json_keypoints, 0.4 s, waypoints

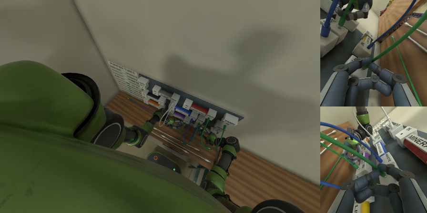R 466 -100 992, 37 91 -17, 52 -5 85, 0, tips 0 4 138, 12 17 146, -12 -21 98. L 468 13 880, 32 -93 -20, -61 -5 -79, 0, tips 0 -2 141, 12 -13 144, -12 20 99. Base. Camera 88 32 1795, 43 24 -87, 49 -87 0
{"right": {"points": [421.1, -209.5, 1012.5, 460.4, -99.4, 983.7, 470.7, -100.4, 1000.8], "thumb": [0.0, 4.3, 138.3], "index": [11.5, 16.9, 146.3], "middle": [-11.5, -20.7, 98.1]}, "left": {"points": [429.6, 124.5, 903.2, 462.4, 13.0, 871.8, 474.6, 13.9, 887.7], "thumb": [0.0, -2.3, 141.2], "index": [11.5, -13.0, 143.9], "middle": [-11.5, 20.1, 98.6]}, "base": [0.0, 0.0, 0.000]}

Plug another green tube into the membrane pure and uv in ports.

{"right": {"points": [445.1, -210.5, 1013.8, 484.7, -100.5, 984.9, 495.1, -101.6, 1002.0], "thumb": [0.0, 7.1, 136.5], "index": [11.5, -10.7, 132.6], "middle": [-11.5, -21.8, 97.6]}, "left": {"points": [454.6, 125.0, 904.8, 488.0, 13.7, 873.4, 500.1, 14.6, 889.3], "thumb": [0.0, -23.4, 126.3], "index": [11.5, 9.6, 132.7], "middle": [-11.5, 21.6, 97.7]}, "base": [-0.6, -0.1, 0.000]}
